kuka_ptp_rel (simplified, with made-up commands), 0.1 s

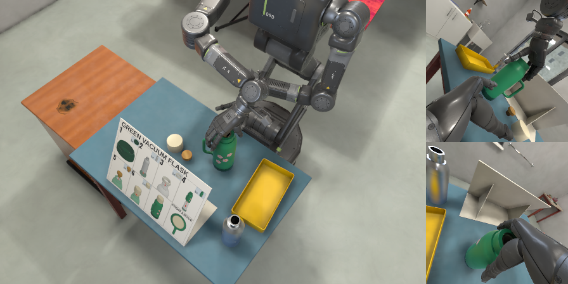R joints 83 -5 -95 76 46 -94 108, 508 94 909, 2 3 -100, 91 -42 0, 96, tips 15 -11 123, 21 105 124, 4 106 125, -12 106 122, -28 102 104. L joints 10 10 -74 93 104 89 1, 384 6 828, 93 -35 -7, -35 -94 0, 96, tips 15 12 123, 24 -106 124, 6 -107 125, -10 -40 66, -22 -39 59. Torso joints 308. Base. Camera 1032 419 1926, -42 -30 -86, -62 79 2

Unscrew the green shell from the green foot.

R: GRIP(77.1)
R: SET_thumb({thumb_x 0.0, thumb_y 3.6, thumb_z 0.1})
R: SET_index({index_x 0.0, index_y -3.5, index_z 0.3})
R: SET_middle({middle_x 0.0, middle_y -4.1, middle_z 0.0})
R: SET_ring({ring_x 0.0, ring_y -3.8, ring_z 0.0})
R: SET_little({little_x 0.0, little_y -3.2, little_z 1.4})
